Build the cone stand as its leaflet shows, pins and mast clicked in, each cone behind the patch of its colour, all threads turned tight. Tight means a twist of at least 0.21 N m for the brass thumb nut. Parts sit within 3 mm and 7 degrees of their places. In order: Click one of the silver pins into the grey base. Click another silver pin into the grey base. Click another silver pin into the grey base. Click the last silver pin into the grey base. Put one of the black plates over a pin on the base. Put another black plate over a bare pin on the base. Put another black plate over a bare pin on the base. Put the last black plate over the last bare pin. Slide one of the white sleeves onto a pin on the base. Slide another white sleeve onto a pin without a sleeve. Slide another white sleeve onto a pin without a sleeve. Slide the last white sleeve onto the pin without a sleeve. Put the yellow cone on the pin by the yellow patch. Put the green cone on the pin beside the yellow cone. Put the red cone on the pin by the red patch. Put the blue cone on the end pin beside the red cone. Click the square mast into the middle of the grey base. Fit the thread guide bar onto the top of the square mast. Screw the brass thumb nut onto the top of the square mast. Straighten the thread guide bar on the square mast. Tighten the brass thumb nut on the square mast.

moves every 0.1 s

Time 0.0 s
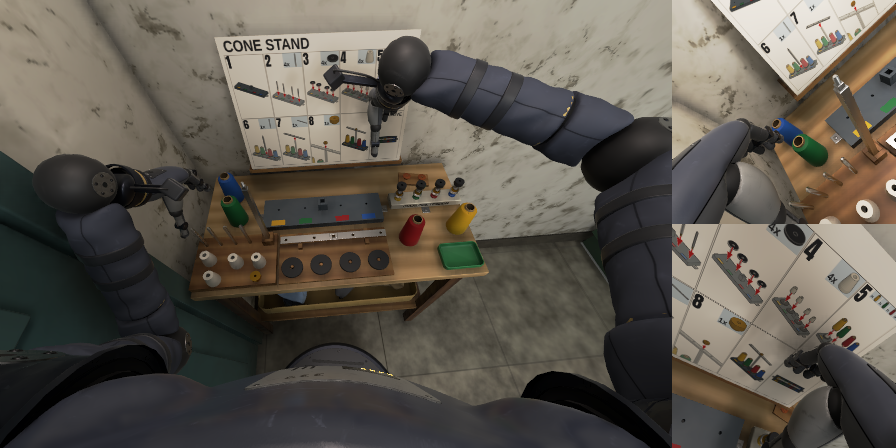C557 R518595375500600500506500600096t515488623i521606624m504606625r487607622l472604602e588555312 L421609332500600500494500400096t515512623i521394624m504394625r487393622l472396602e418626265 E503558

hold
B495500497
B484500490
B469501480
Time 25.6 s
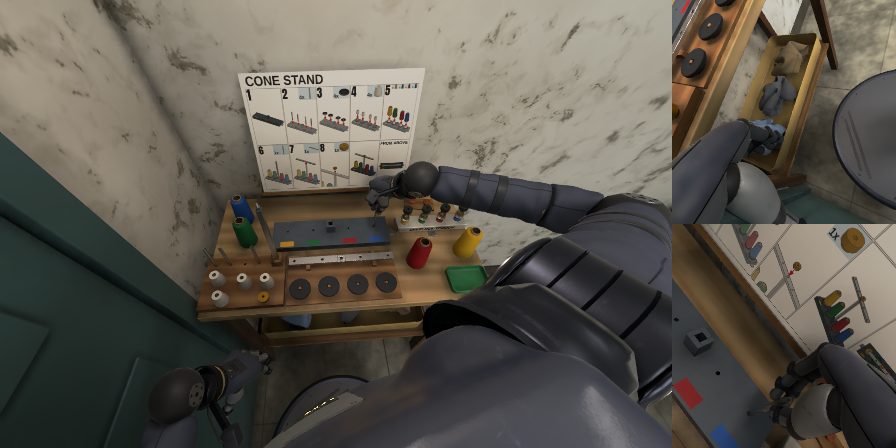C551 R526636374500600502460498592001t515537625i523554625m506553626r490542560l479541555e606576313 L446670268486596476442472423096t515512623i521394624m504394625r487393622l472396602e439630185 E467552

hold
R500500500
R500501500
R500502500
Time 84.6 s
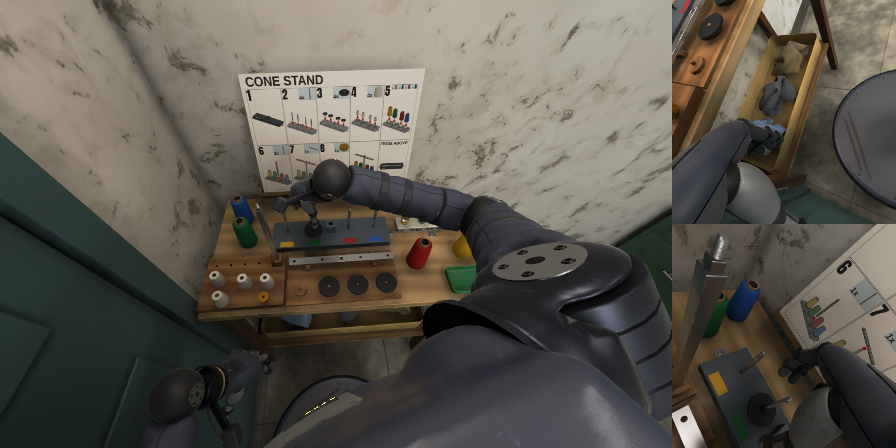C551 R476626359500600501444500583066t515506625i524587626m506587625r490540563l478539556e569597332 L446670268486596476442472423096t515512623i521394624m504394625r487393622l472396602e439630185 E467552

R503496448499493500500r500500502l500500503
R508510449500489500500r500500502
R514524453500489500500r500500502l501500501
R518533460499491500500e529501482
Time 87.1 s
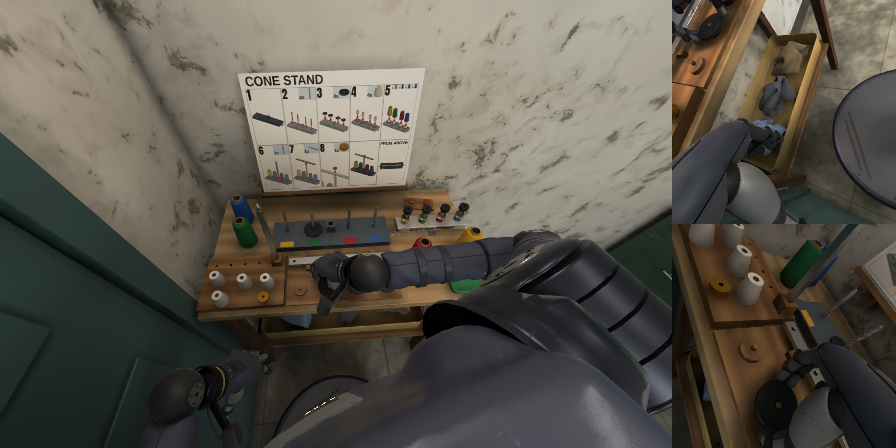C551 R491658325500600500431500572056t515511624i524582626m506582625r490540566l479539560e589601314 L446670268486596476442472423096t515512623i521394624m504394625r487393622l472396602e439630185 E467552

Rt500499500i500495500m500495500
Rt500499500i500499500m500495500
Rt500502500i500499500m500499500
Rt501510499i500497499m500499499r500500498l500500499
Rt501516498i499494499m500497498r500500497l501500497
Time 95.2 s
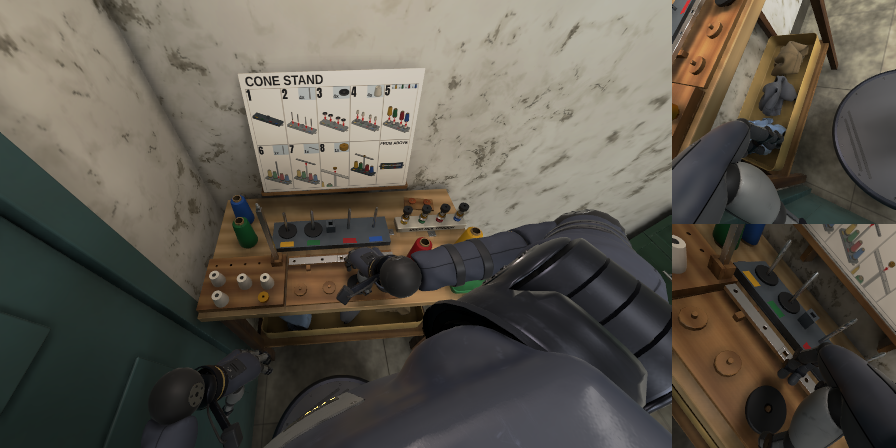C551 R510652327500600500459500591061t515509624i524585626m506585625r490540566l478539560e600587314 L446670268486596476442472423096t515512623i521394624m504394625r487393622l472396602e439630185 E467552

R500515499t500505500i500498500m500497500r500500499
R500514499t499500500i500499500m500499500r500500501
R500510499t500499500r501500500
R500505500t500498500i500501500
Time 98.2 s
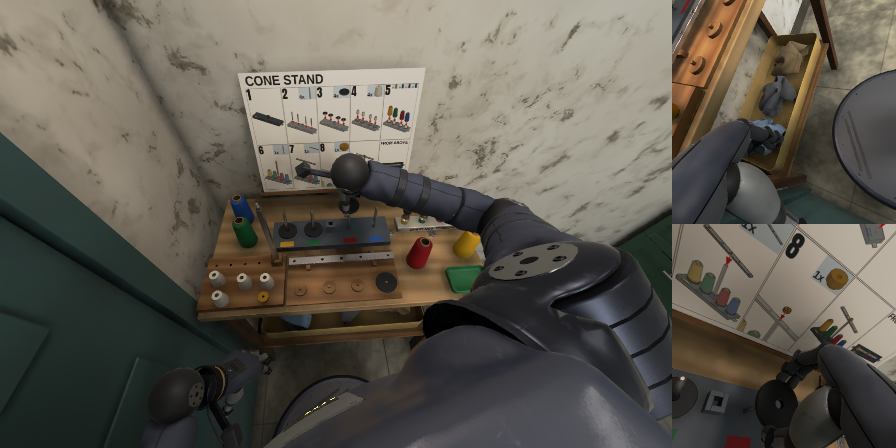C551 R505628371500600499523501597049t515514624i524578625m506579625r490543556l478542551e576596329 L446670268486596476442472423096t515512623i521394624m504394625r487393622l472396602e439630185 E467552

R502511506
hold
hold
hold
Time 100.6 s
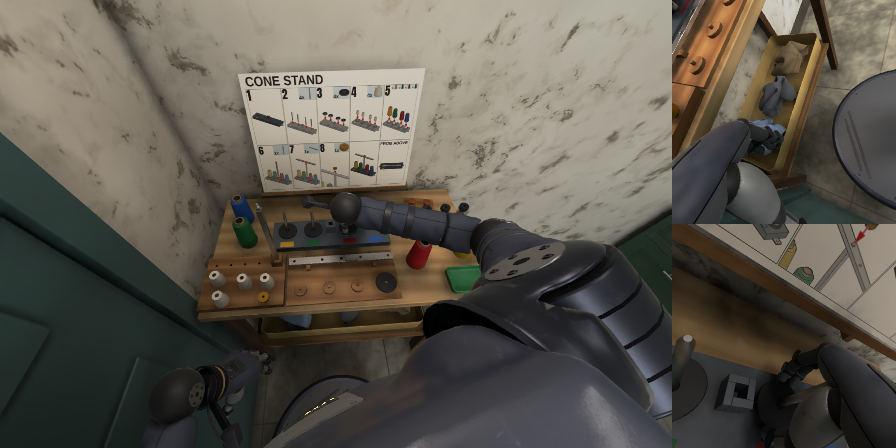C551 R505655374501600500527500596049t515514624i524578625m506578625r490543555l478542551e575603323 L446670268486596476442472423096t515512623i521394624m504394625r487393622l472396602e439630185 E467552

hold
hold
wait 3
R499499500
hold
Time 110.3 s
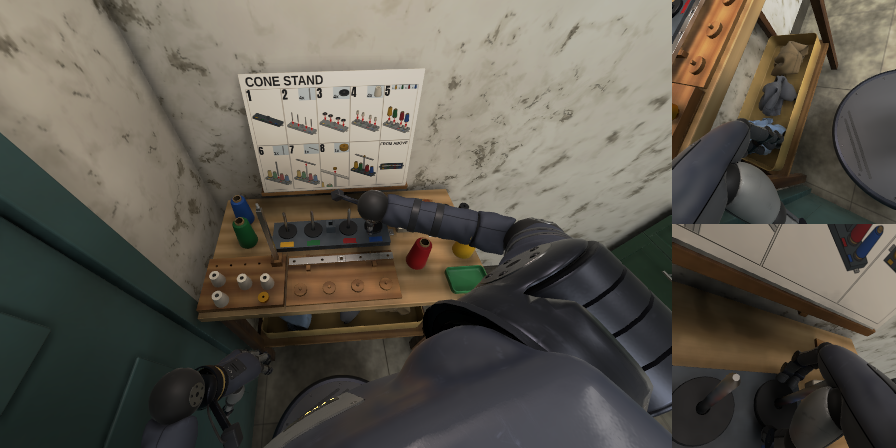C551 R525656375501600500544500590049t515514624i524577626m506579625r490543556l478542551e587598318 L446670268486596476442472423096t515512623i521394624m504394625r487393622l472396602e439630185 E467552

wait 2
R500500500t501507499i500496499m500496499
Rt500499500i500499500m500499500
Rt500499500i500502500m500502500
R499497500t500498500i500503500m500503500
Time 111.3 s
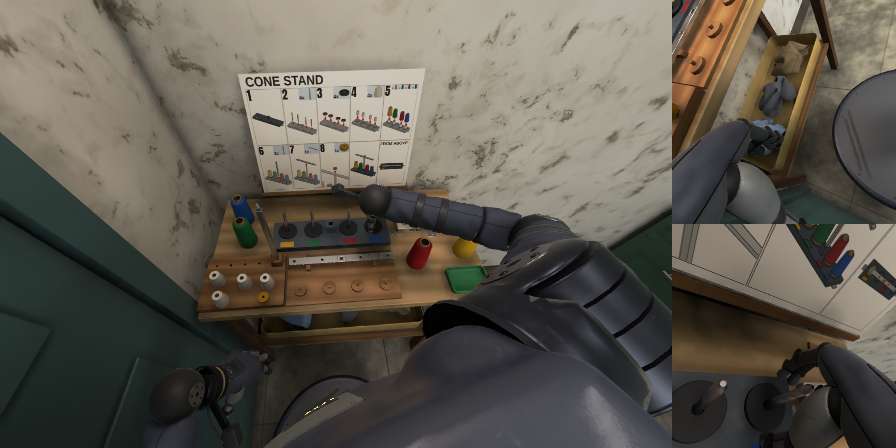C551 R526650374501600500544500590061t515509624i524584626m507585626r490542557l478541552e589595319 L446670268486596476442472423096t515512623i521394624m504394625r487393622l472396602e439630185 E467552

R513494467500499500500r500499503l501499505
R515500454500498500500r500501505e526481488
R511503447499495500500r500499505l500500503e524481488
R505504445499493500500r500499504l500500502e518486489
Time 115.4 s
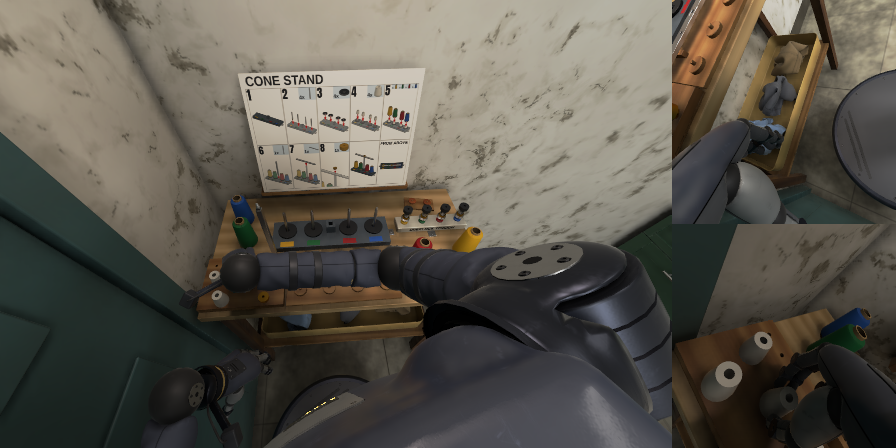C551 R434654327500600500444500583031t515525624i523570625m507571625r490540565l479539559e528617317 L446670268486596476442472423096t515512623i521394624m504394625r487393622l472396602e439630185 E467552

Rt500501501i500498501m500497501
Rt500505500m500495500
Ri500495500m500494500
Rt500505500i500494500m500494500
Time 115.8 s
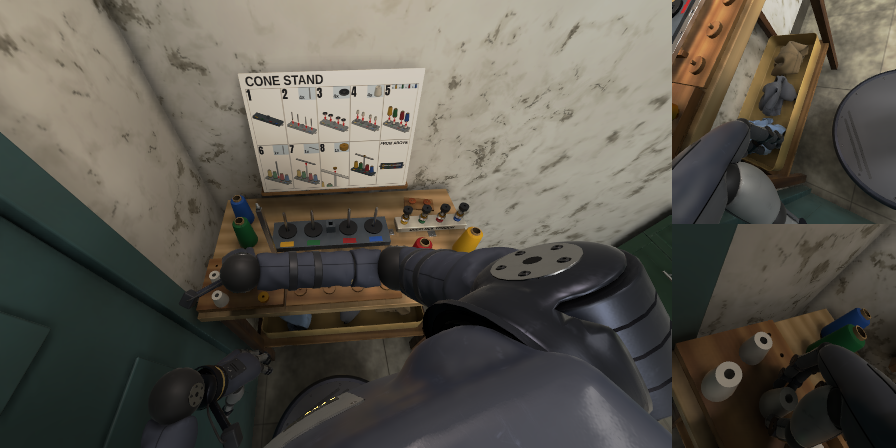C551 R434654327500600500444500583026t515526625i523568626m507567626r490540566l479539560e528617317 L446670268486596476442472423096t515512623i521394624m504394625r487393622l472396602e439630185 E467552

Rt499500500i500494500m500499500
Rt500504499i500499500m500498499
Rt501509498i500499499m500496498r500500498l500500499
Rt502513497i499498499m499495498r500500497l501500497
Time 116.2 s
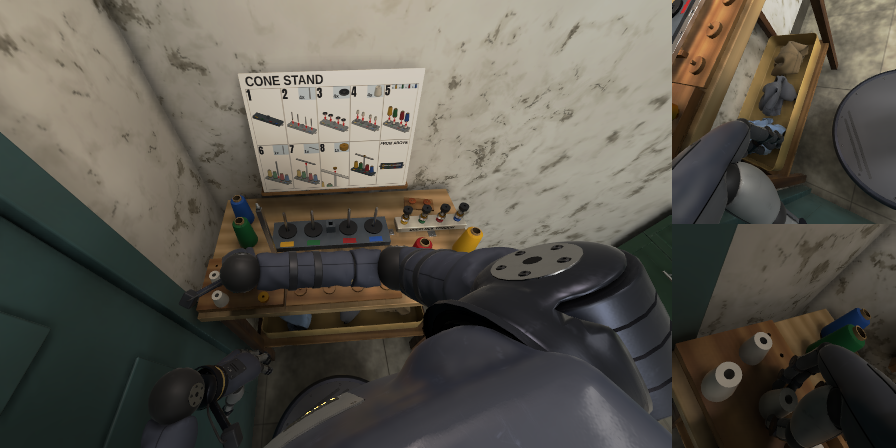C551 R434654327500600500444500583025t515527625i524566626m507566626r490540565l478539559e528617317 L446670268486596476442472423096t515512623i521394624m504394625r487393622l472396602e439630185 E467552

R501498500t501511497i499496498
R501490499t501511497i499494498m500493497r500500497l501501497
R501479498m500493498r500500497
R506469493t501511497r500500497l500500498e498494508
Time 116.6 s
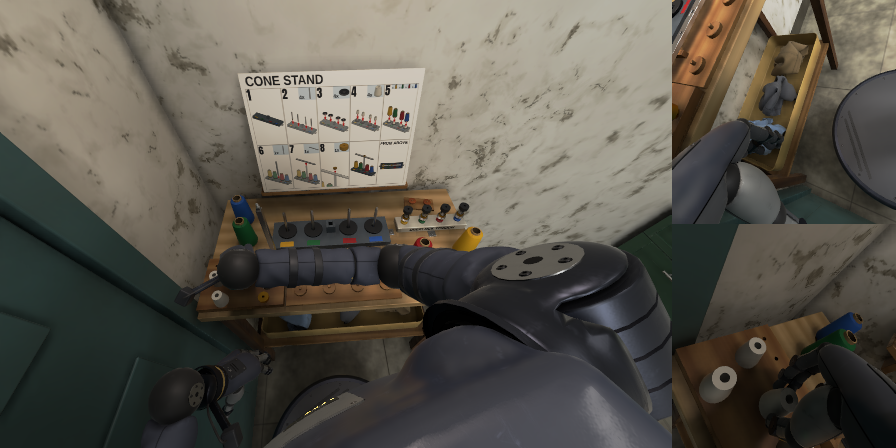C551 R435648326500600500444500583024t515527624i523566625m506566626r490540561l479540555e528617317 L446670268486596476442472423096t515512623i521394624m504394625r487393622l472396602e439630185 E467552

R515464487t501512497r500500497l500500498e503494508
R530469484t501513497l500500498e515498505
R543478484499502500500r500501497l500501498e527502502
R552488491499506499500m500493497l500501498e537503500
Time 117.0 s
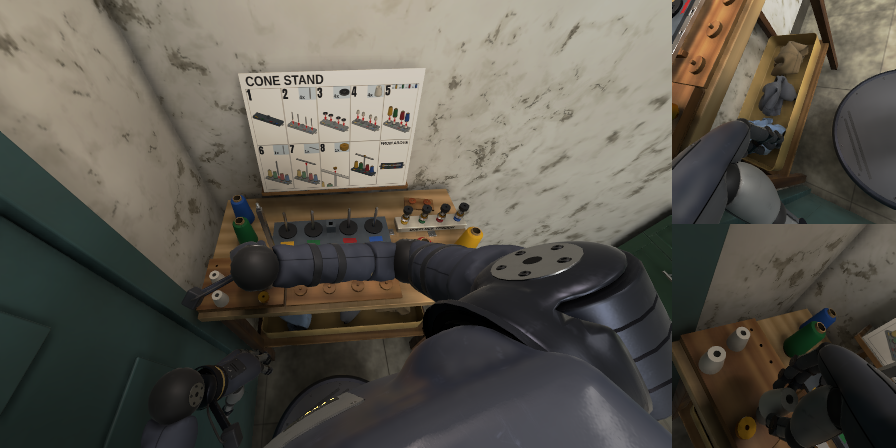C551 R449636320499600500446500584023t516527624i523566625m506566626r490541558l479541553e534616320 L446670268486596476442472423096t515512623i521394624m504394625r487393622l472396602e439630185 E467552

R554493500500509499500e541501499
R554497509500513499500t500512497r499501499l500501499e543499499
R553498516500515499500e544496499
R551498522500517500500e542493498
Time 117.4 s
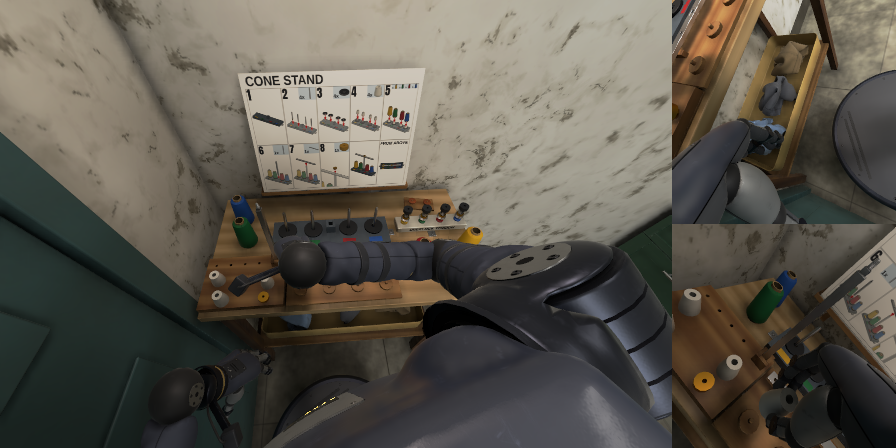C551 R472634325500600500463500593023t515527624i523566625m506566626r490542557l478542551e553615319 L446670268486596476442472423096t515512623i521394624m504394625r487393622l472396602e439630185 E467552

R548497526500518500500r500501499l500500499e540491498
R545497529500519499500e535489499
R543496531500519499500e532487499
R541496533500519499500e530486500
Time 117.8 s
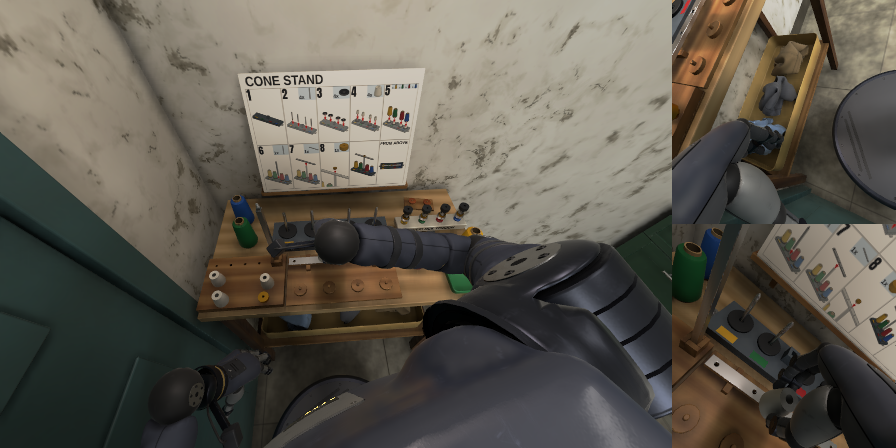C551 R491633337500600500490500600023t515527624i523566625m506566626r490542556l478542551e569611318 L446670268486596476442472423096t515512623i521394624m504394625r487393622l472396602e439630185 E467552

R540496535500519500500e528485500
R539495537500519500500e526484500
R539494539500518499500e523483501
R537494540500517499500e520483501
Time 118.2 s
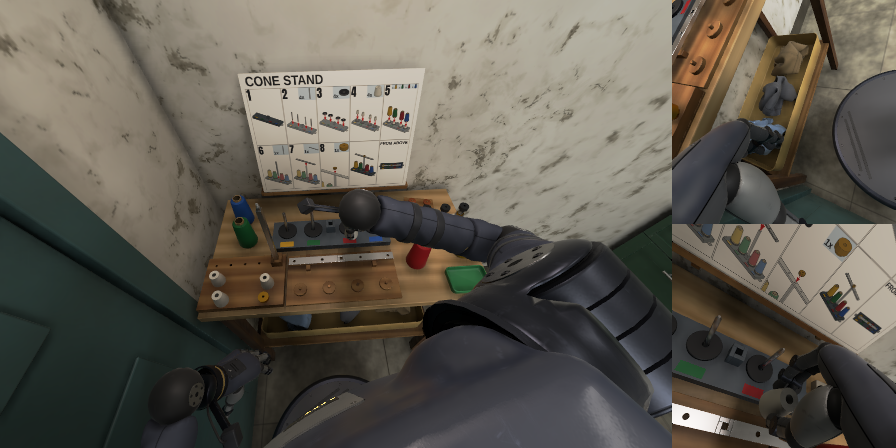C551 R508631354500600499518501598023t515527624i523566625m506566626r490542556l478542551e580604318 L446670268486596476442472423096t515512623i521394624m504394625r487393622l472396602e439630185 E467552

R536495541500516500500e518484501
R535494542501515500500e515485502
R533494541501514499500e511486504
R525496533500511499500
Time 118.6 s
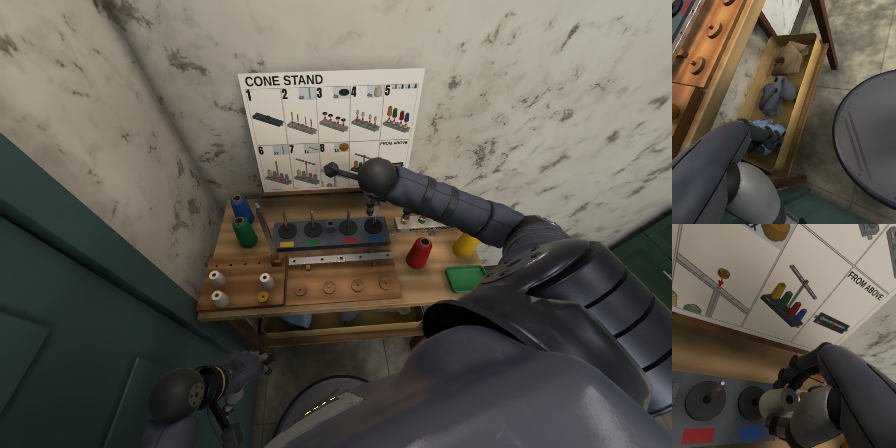C551 R522629371500600499538501592023t515527624i523566625m506566626r490542556l478542551e587597319 L446670268486596476442472423096t515512623i521394624m504394625r487393622l472396602e439630185 E467552

R516498523500509500500
R508499511
R502499503
hold
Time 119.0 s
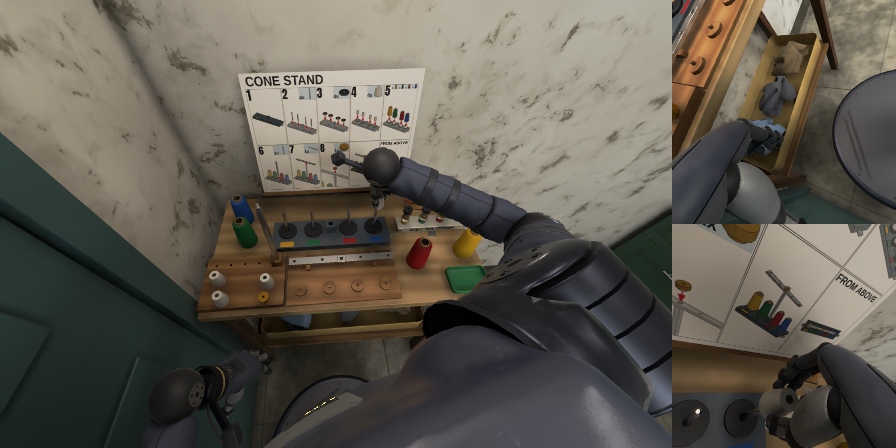C551 R526628375500600499544501590023t515527624i523566625m506566626r490542556l478542551e587596320 L446670268486596476442472423096t515512623i521394624m504394625r487393622l472396602e439630185 E467552

hold
R500502499
R500505499
R500507499
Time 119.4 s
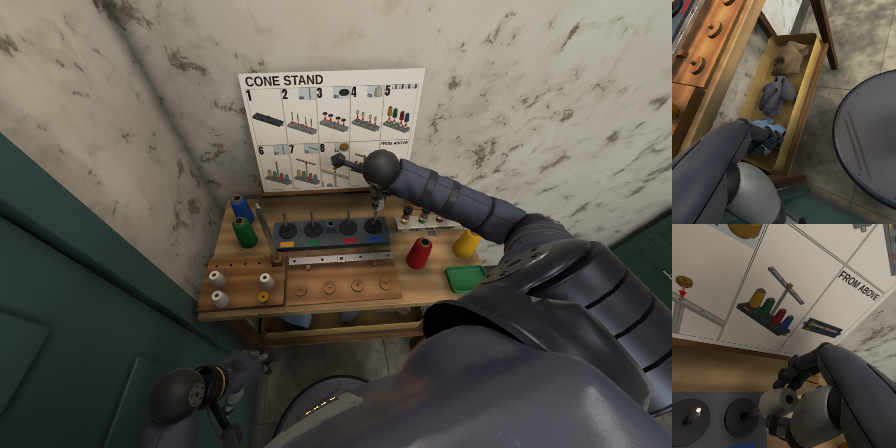C551 R526629375500600499544501590023t515527624i523566625m506566626r490542556l478542551e587596320 L446670268486596476442472423096t515512623i521394624m504394625r487393622l472396602e439630185 E467552

R500508499
R500507499
R500505499
hold
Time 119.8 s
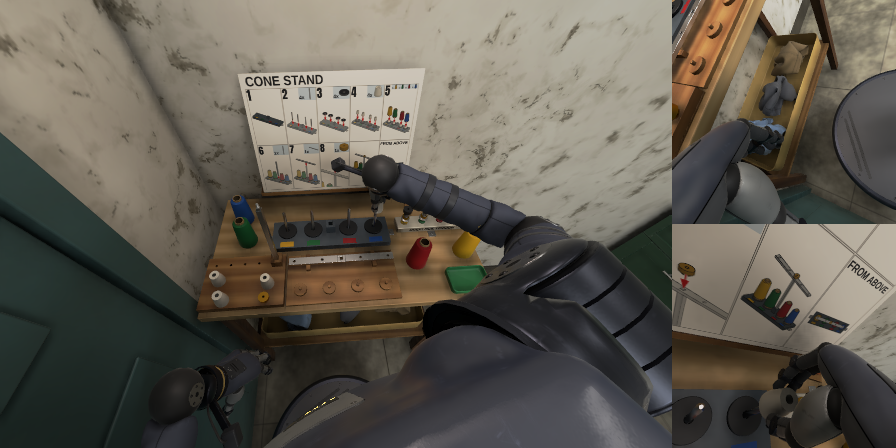C551 R526632375500600499544501590023t515527624i523566625m506566626r490542556l478542551e587597319 L446670268486596476442472423096t515512623i521394624m504394625r487393622l472396602e439630185 E467552

hold
hold
R500506500
R500514500
R500523500
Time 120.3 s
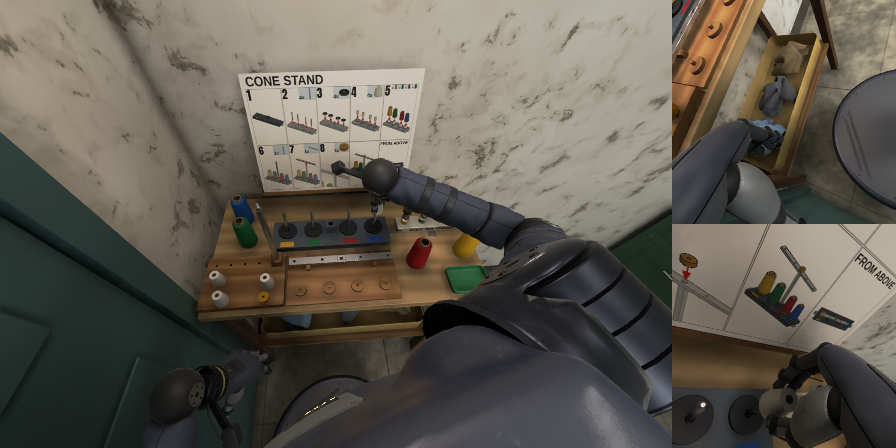C551 R526635375500600499544501590023t515527624i523566625m506566626r490542556l478542551e587598318 L446670268486596476442472423096t515512623i521394624m504394625r487393622l472396602e439630185 E467552

R500528500
R500531500
R500530500
R500523500
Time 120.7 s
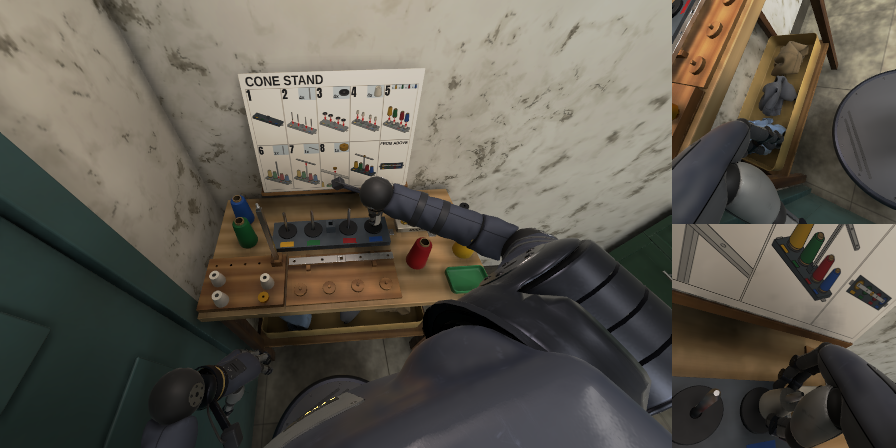C551 R526648375500600499544501590023t515527624i523566625m506566626r490542556l478542551e587602315 L446670268486596476442472423096t515512623i521394624m504394625r487393622l472396602e439630185 E467552

R500515500
R500507500
hold
R500500499
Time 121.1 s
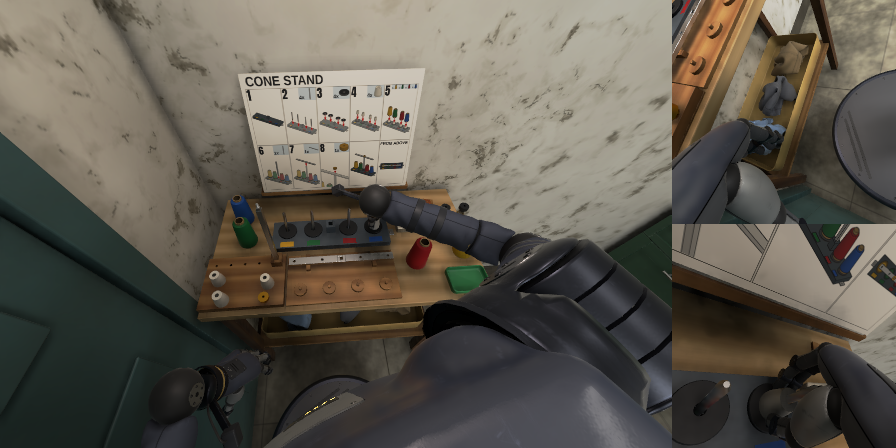C551 R525652375500600499544501590023t515527624i523566625m506566626r490542556l478542551e586603314 L446670268486596476442472423096t515512623i521394624m504394625r487393622l472396602e439630185 E467552

hold
R500500500t500510498i500496499m500495498
Rt500503500i500499500m500498500
R500501500t500499500i500501500m500501500
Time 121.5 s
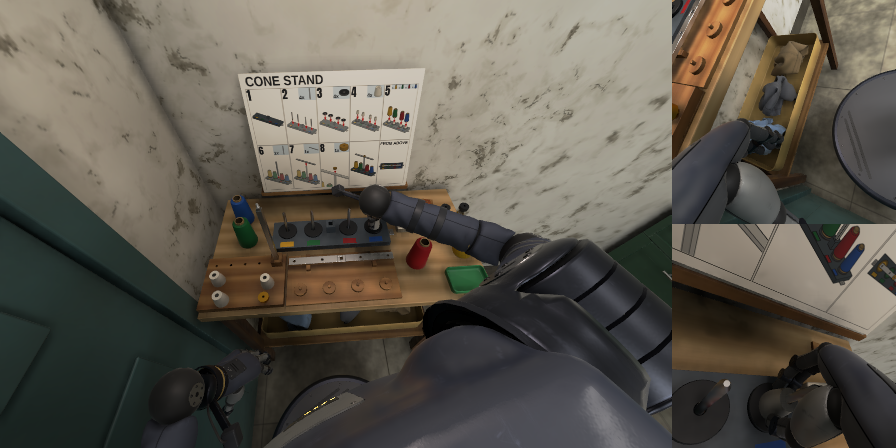C551 R526652375500600499544501590024t515527625i524566625m507566626r490542556l478542551e586603314 L446670268486596476442472423096t515512623i521394624m504394625r487393622l472396602e439630185 E467552

R500500500t500498500i500502500m500502500
R500497500t500497500i500504500m500503500
R500486500t500496500i500505500m500504500e502494505
R500473500t500493500i500507500m500508500r500500503l500499504e504489508
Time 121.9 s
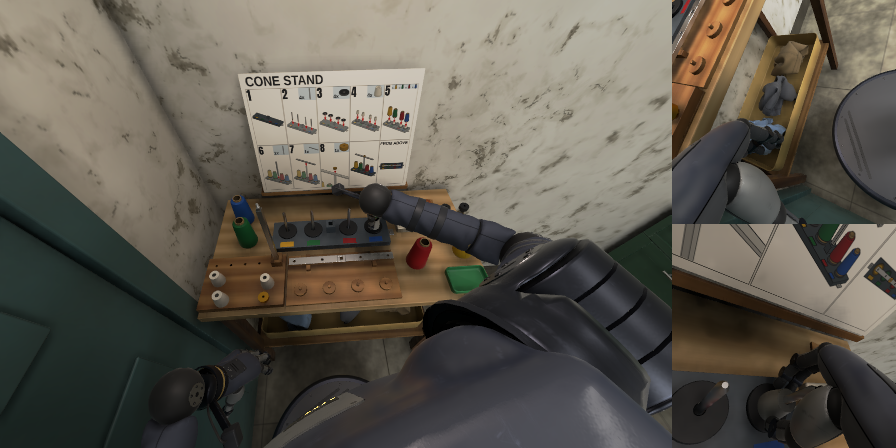C551 R525651375500600499544501590030t515524625i524569625m507569626r490542556l478542551e587602314 L446670268486596476442472423096t515512623i521394624m504394625r487393622l472396602e439630185 E467552

R498459498500497499500t500495500m500506500r500499504l500499503e505486510
R495451494500493499500r500498507l501498505e505484512
R490451488500488499500r500500504l500500503e505483512
R485455482499484499500r500500504l500501503
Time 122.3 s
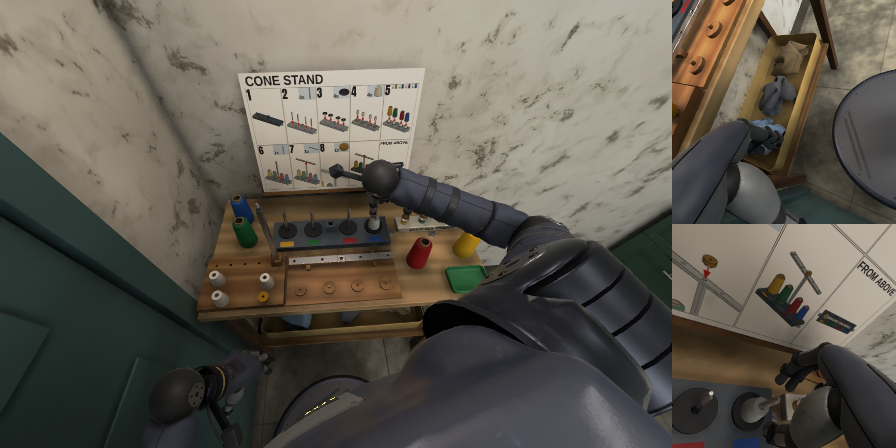C551 R523630372501600500535500594042t515519625i524575625m507575626r490541562l478540556e589595319 L446670268486596476442472423096t515512623i521394624m504394625r487393622l472396602e439630185 E467552

R483465480499482498500r500500502l500500502
R482475479499481498500r500500502
R482483479499481498500r500500502
R482488481500481499500r500499501l501500501
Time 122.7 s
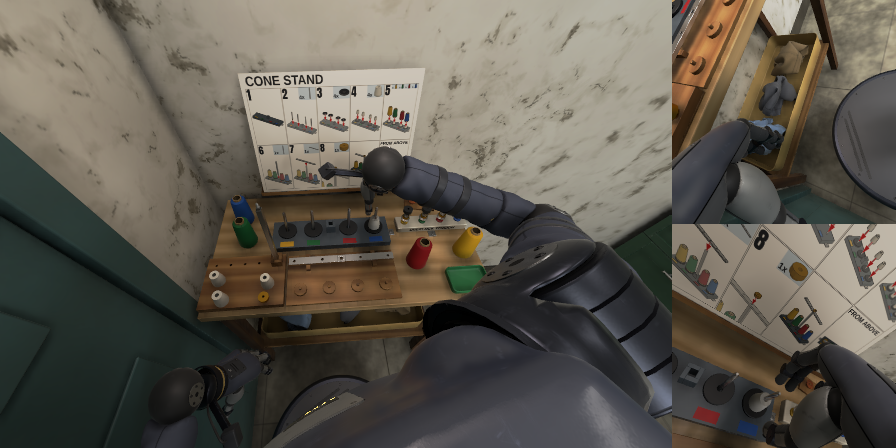C551 R516618363504600500508500600042t515518625i524575625m507575626r490541565l478540558e589592322 L446670268486596476442472423096t515512623i521394624m504394625r487393622l472396602e439630185 E467552

R483492482500481499500r500499501
R483494482500481498500
R483495482500481498500l500499501
R483497483500481499500
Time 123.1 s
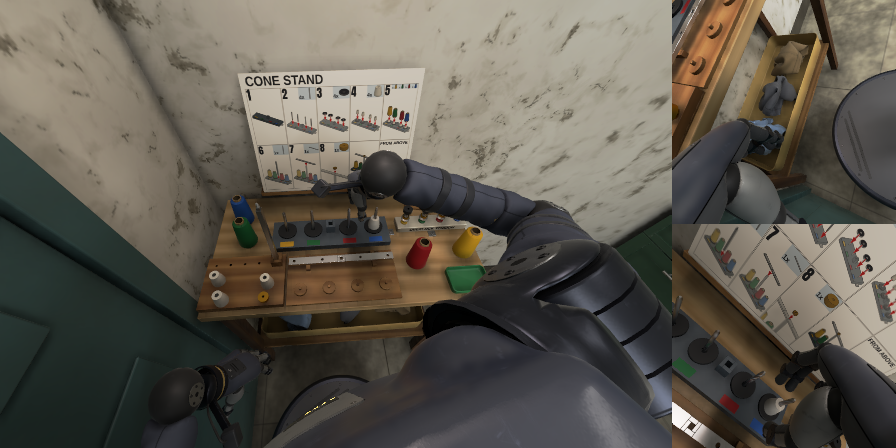C551 R509615356507600502479500598042t515518625i524575625m507575626r490540566l479540559e588591323 L446670268486596476442472423096t515512623i521394624m504394625r487393622l472396602e439630185 E467552

R483498483500481499500
R483499483500481499500
R482501482500481499500
R481502482501481499500
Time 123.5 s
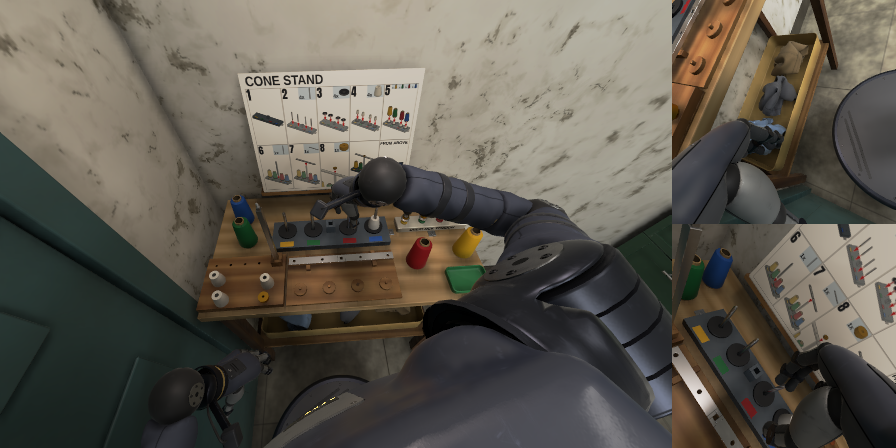C551 R501615348508600504452500588042t515518625i524575625m507575626r490540566l478539559e586592324 L446670268486596476442472423096t515512623i521394624m504394625r487393622l472396602e439630185 E467552

R480503482501481499500
R480504481501481499500
R478506480501481499500
R475508479501481499500
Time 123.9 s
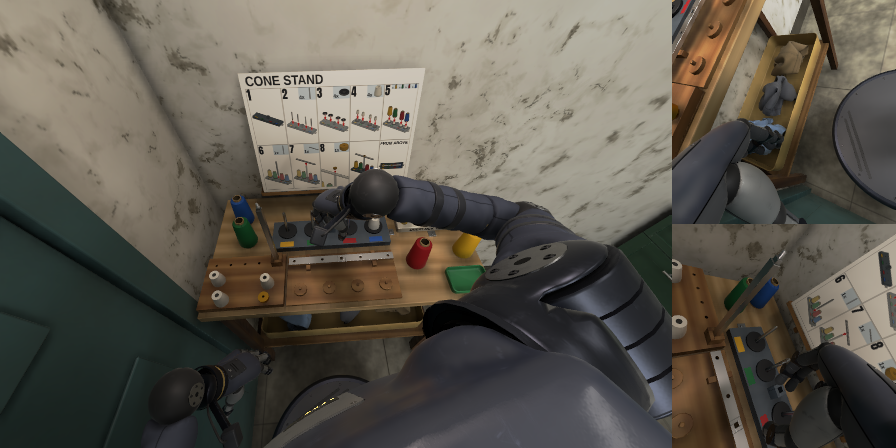C551 R492617340508599508430500571042t515518625i524575625m507575626r490540566l478539559e582595325 L446670268486596476442472423096t515512623i521394624m504394625r487393622l472396602e439630185 E467552

R470511477501481499500
R465515474501481499500
R461520474501484499500
R459524475501488500500
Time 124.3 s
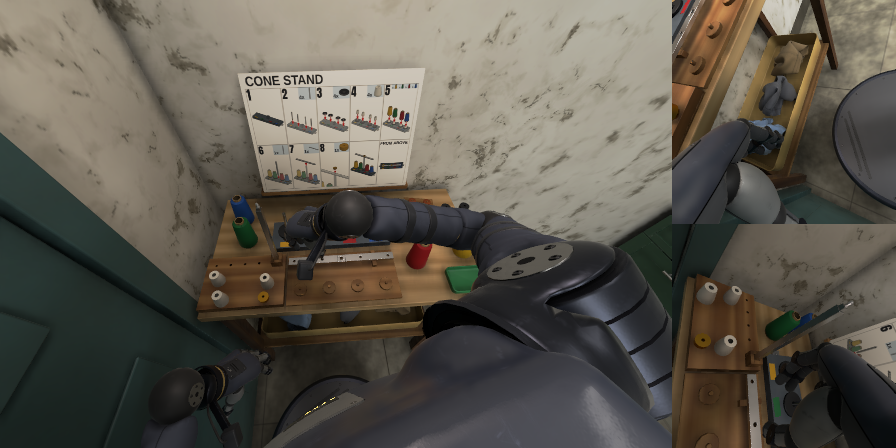C551 R480622331507599512414500552042t515518625i524575625m507575626r490540566l478539559e570603326 L446670268486596476442472423096t515512623i521394624m504394625r487393622l472396602e439630185 E467552

R457527479500493500500
R457529485e460521493
R457532494e464517492
R460534502e470513491
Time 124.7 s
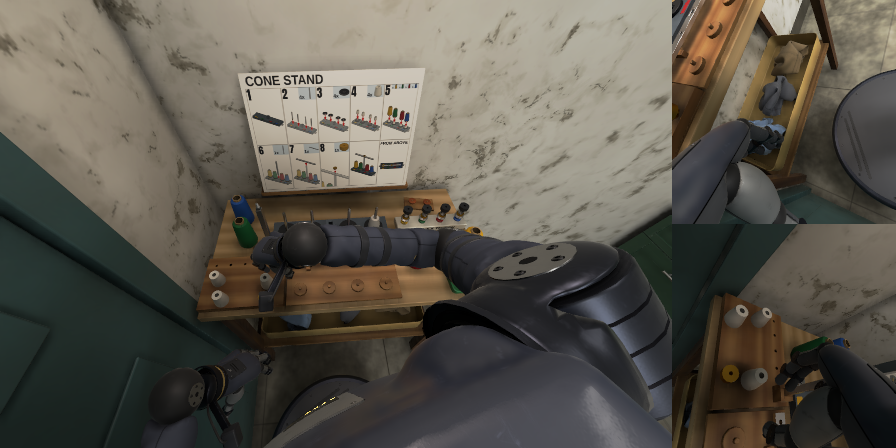C551 R459636324507599513410501544042t515518625i524575625m507575626r490540566l478539559e553612323 L446670268486596476442472423096t515512623i521394624m504394625r487393622l472396602e439630185 E467552

R468529509e479508494
R479522514
R490512511
hold
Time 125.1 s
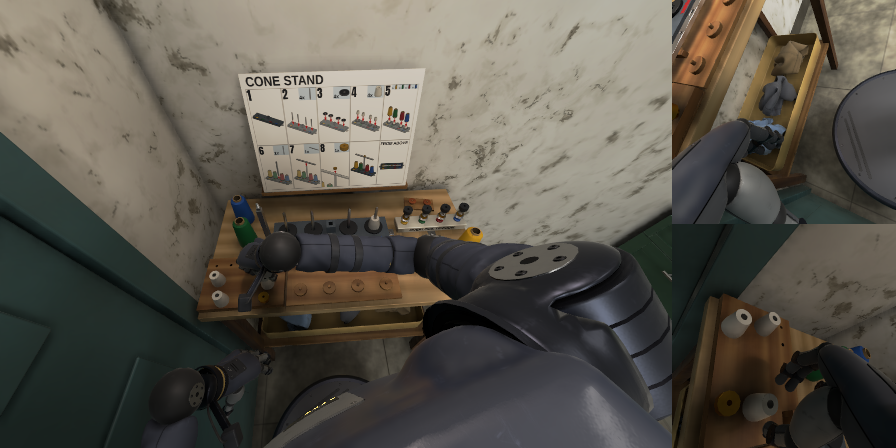C551 R449646328507599512410501544042t515518625i524575625m507575626r490540566l478539559e546614321 L446670268486596476442472423096t515512623i521394624m504394625r487393622l472396602e439630185 E467552

hold
hold
hold
hold
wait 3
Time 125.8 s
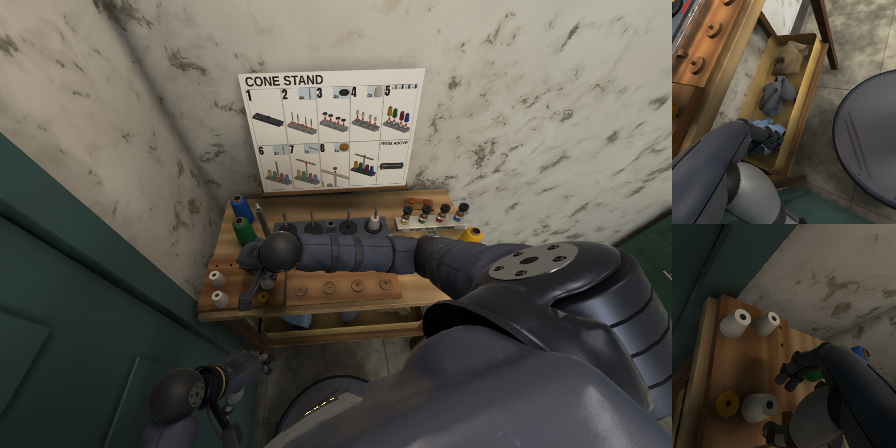C551 R449646328507599513410501544042t515518625i524575625m507575626r490540566l478539559e546615321 L446670268486596476442472423096t515512623i521394624m504394625r487393622l472396602e439630185 E467552

R500504499t500503499m500498499
R500509498t500507499i500497500m500496499r500500499l501500499
R500514498t500501500i500499500m500499500r500501500l501500500
R500516499t500504500i500498500m500498500r500500499
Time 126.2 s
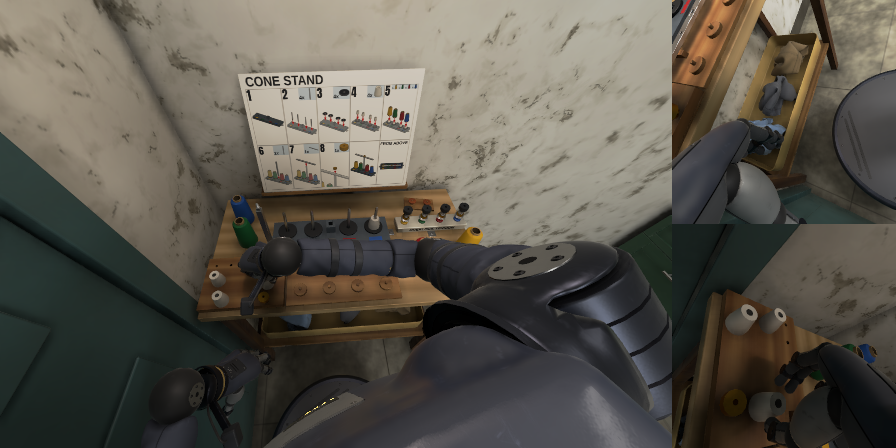C551 R449650327507599512410501544036t515522624i524573625m507573625r490540566l479539559e547615320 L446670268486596476442472423096t515512623i521394624m504394625r487393622l472396602e439630185 E467552

R500514499t500499500r500500501l500500501
R500511500t500503500i500498500m500498500r499500500l499500500
Rt500498500i500499500m499500500r500500501l500500501
hold
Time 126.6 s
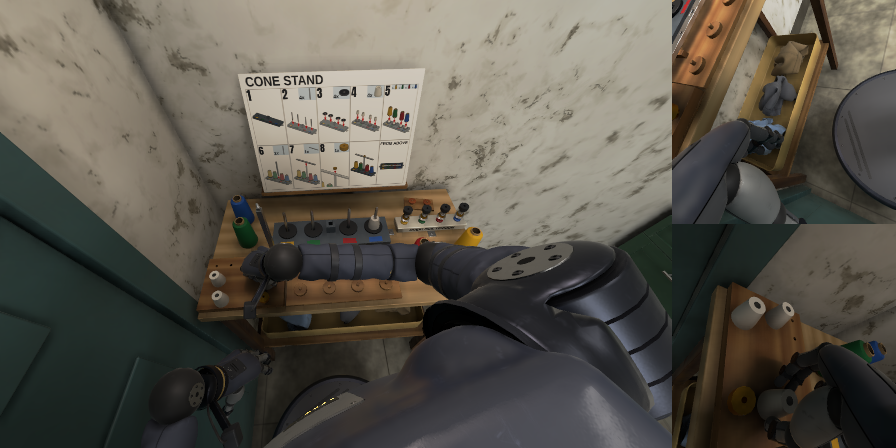C551 R449654327507599512410501544034t515523624i524572625m506572625r490540566l479539560e548616319 L446670268486596476442472423096t515512623i521394624m504394625r487393622l472396602e439630185 E467552

R500500500t500498500l501500500
hold
Rt500504500i500496500m501496500
Rm501495500
Rt500504500i500495500m500495500
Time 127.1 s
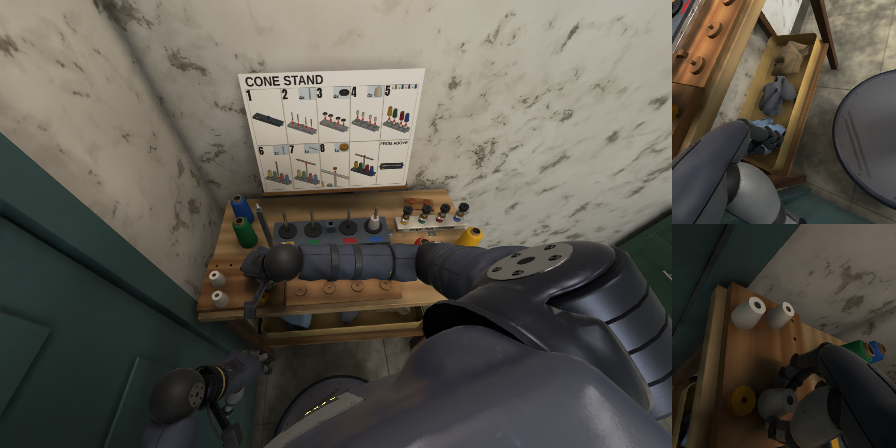C551 R449654327507599512410501544028t515525624i524568625m506568625r490540567l479539560e548617319 L446670268486596476442472423096t515512623i521394624m504394625r487393622l472396602e439630185 E467552

Rt500504500i500495500m500495500
Ri500495500m500495500
Rt500499500i500501500m500498500
Rt500505499i499499499m500499499r500500499
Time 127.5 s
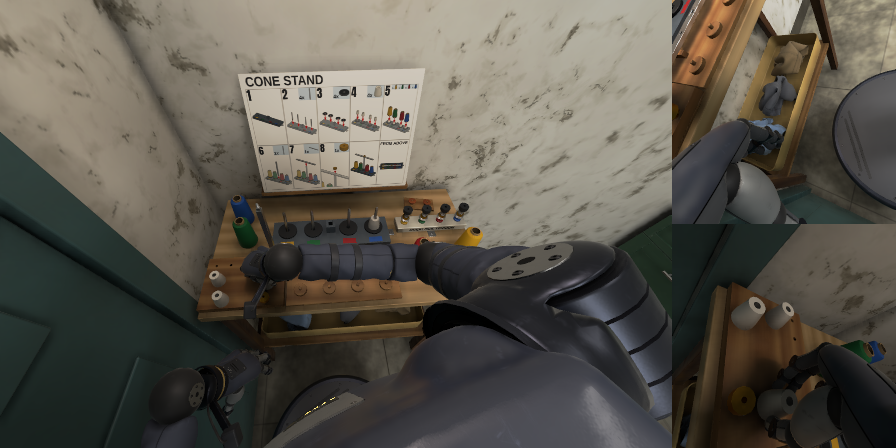C551 R449654327507599513410501544026t515525625i524566626m506565626r490540567l479539560e548617319 L446670268486596476442472423096t515512623i521394624m504394625r487393622l472396602e439630185 E467552

Rt501510498i499497499m500498499r500500497l500500498
R500498500t501511498i499495499m500497499l500500497
R500490499t501507498i500496499r500500497
R501481498t500507498i500495499m500496498r500500497l501500497
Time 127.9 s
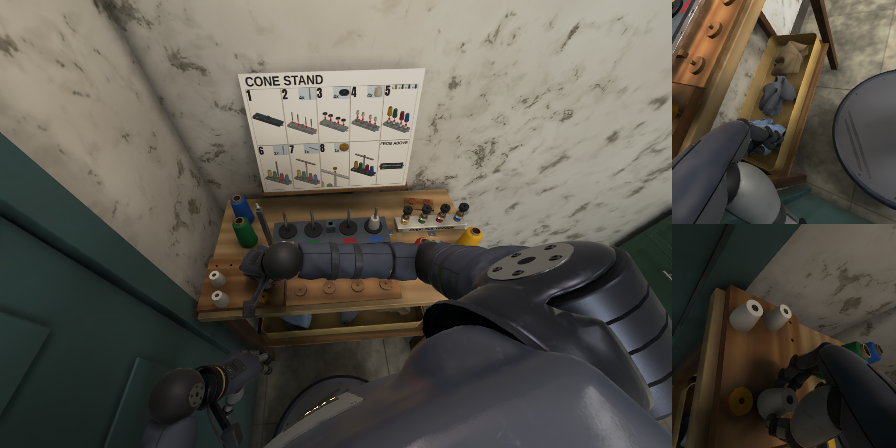C551 R449651327507599513410501544024t515527624i524566625m506566626r490540563l479539557e547616319 L446670268486596476442472423096t515512623i521394624m504394625r487393622l472396602e439630185 E467552

R507471492500503500500r500500497
R515466486500507500500i499495499r500500497l501501498
R527468484500511500500t501508498r500500497l500500498
R538474487500514500500t501510498i499495499m499496499l500500498
